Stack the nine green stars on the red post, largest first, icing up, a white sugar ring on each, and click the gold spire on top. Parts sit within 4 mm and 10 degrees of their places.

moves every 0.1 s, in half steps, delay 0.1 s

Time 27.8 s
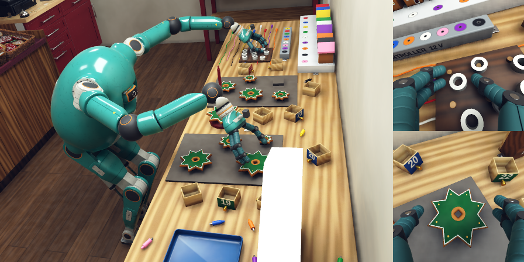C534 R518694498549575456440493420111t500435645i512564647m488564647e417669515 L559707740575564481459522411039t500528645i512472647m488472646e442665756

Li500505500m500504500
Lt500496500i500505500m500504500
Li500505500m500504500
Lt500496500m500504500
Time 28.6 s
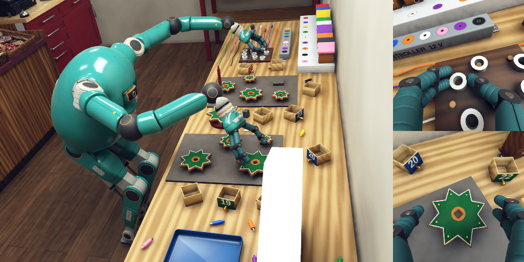C534 R518694498549575456440493420111t500435645i512564647m488564647e417669515 L559708740575564481459522411020t500519644i512483646m488481646e442666756

Lt500491497i500506498m500509498
Lt500495499i500501500m500509498
L500496500t500499500i500496502m500508498
L500492500t500501500i500495502m500507498
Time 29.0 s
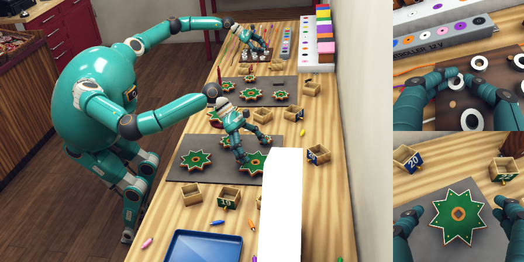C534 R518694498549575456440493420111t500435645i512564647m488564647e417669515 L559708740575564481459522411013t500516644i512492643m488479647e442666756

L500484500t500501501i500495502m500505499
L500474498t500501501i500496502m500504499
L498466490
L491462476500502500500t500498499
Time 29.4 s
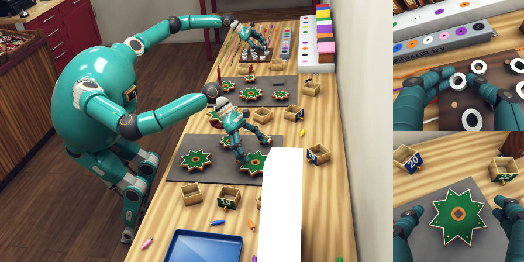C534 R518694498549575456440493420111t500435645i512564647m488564647e417669515 L559704739575564481459522411019t500520645i512486646m488481646e441664756

L483462459502504500500t500498499
L476462439500508500500
L470464423500510500500t500499500i500499500m500502500
L465464413500510500500
